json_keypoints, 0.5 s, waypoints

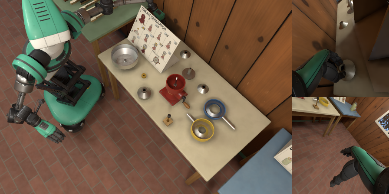R 416 -434 189, 0 0 -100, 100 0 0, 96, tips 15 -12 123, 21 106 124, 4 106 125, -13 107 122, -28 104 102. L 516 716 38, 0 0 -100, -100 6 0, 26, tips 15 -26 124, 21 -68 126, 3 -67 125, -12 -61 122, -28 -63 110. Base. Camera 1069 -577 1502, -20 40 -89, 88 47 1
{"right": {"points": [415.7, -434.4, 309.2, 357.9, -434.4, 189.1, 473.9, -434.5, 189.3], "thumb": [14.9, -12.0, 123.1], "index": [21.1, 105.6, 124.2], "middle": [3.9, 106.3, 125.3], "ring": [-12.6, 106.7, 121.6], "little": [-28.2, 104.4, 102.2]}, "left": {"points": [515.9, 716.1, 158.4, 493.3, 717.7, 38.3, 539.6, 714.7, 38.5], "thumb": [14.9, -25.9, 123.9], "index": [21.0, -67.8, 126.0], "middle": [3.4, -66.8, 125.3], "ring": [-12.4, -60.5, 121.8], "little": [-27.8, -62.6, 109.6]}, "base": [0.0, 0.0, 0.000]}

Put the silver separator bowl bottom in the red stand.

{"right": {"points": [415.4, -434.3, 309.5, 357.6, -434.4, 189.4, 473.6, -434.4, 189.7]}, "left": {"points": [512.6, 715.7, 169.9, 497.4, 716.8, 49.9, 528.8, 714.8, 50.0], "thumb": [16.0, -41.5, 119.7], "index": [21.0, -55.8, 122.0], "middle": [3.8, -61.7, 123.9], "ring": [-12.4, -61.0, 121.8], "little": [-27.6, -63.1, 109.6]}, "base": [0.1, 0.1, 0.000]}
